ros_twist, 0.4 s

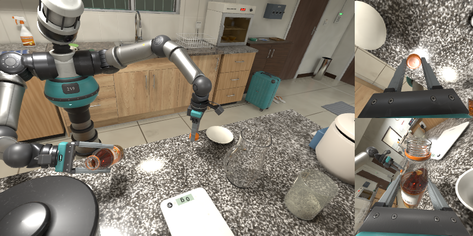R 508 91 138, 19 95 -23, 52 -30 -80, 64. L 449 446 88, 1 0 -100, 70 -71 1, 39. Camera 966 82 599, -73 39 -57, 42 90 8

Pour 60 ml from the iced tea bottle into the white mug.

right_twist: {linear: {x: -0.029, y: -0.074, z: -0.064}, angular: {x: 0.26, y: 0.42, z: 0.00}}
right_gripper: {position: 0.058}
left_twist: {linear: {x: 0.000, y: 0.000, z: 0.000}, angular: {x: 0.00, y: 0.00, z: 0.00}}
left_gripper: {position: 0.033}
